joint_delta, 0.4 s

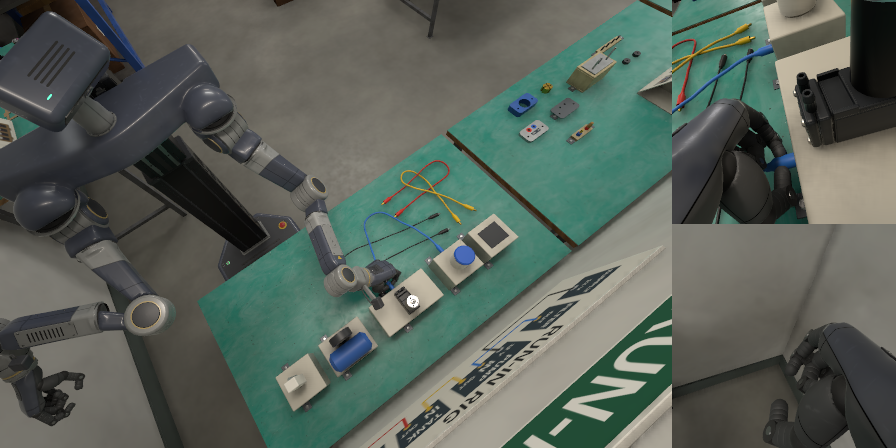R joints -1 73 75 115 -36 -107 -43, 396 -456 230, 27 27 -93, 71 -70 0, 15, tips 17 26 107, 17 68 108, 6 43 75, -10 41 66, -21 39 60. L joints 25 48 -48 58 -8 -92 116, 621 353 35, 33 5 -94, 14 -99 0, 1, tips 15 -36 105, 18 -58 108, 6 -45 63, -10 -43 56, -22 -42 51. Torso joints 578. Base. Camera 727 199 1004, -37 14 -92, 58 81 -11

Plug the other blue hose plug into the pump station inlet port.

R497499500496500505504499t500500500i499500500m500500500r500500500l500500500 L473524511452506511519499t507477484i506525481m500501501r500500500l500500500
